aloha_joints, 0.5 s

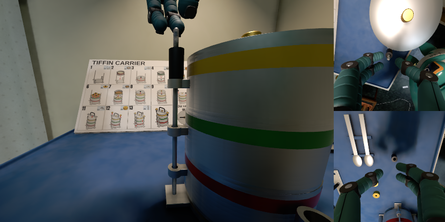R joints 107 82 -76 103 -78 89 23, 500 -297 105, 1 0 -100, -92 -38 -1, 24, tips 0 -21 145, 12 20 147, -12 20 147. L joints 133 57 -68 121 -58 94 -42, 328 56 232, 3 0 -100, -76 -65 -2, 21, tips 0 20 146, 12 -19 147, -12 -19 147. Torso joints 416. Base. Head 16 11. Camera 189 26 153, 94 28 -18, 28 -96 0
[2.328, 0.991, -1.181, 2.116, -1.021, 1.646, -0.740, 0.17, 0.000, 0.020, 0.146, 0.012, -0.019, 0.147, -0.012, -0.019, 0.147, 1.863, 1.434, -1.318, 1.796, -1.370, 1.553, 0.397, 0.19, 0.000, -0.021, 0.145, 0.012, 0.020, 0.147, -0.012, 0.020, 0.147, 0.416, 0.000, 0.000, 0.000, 0.287, 0.183]

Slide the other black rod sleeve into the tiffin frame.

[2.396, 1.060, -1.278, 1.983, -0.982, 1.681, -0.430, 0.28, 0.000, 0.027, 0.146, 0.012, -0.026, 0.147, -0.012, -0.026, 0.147, 1.838, 1.470, -1.320, 1.827, -1.373, 1.534, 0.387, 0.19, 0.000, -0.021, 0.145, 0.012, 0.020, 0.147, -0.012, 0.020, 0.147, 0.417, 0.000, 0.000, 0.000, 0.286, 0.183]
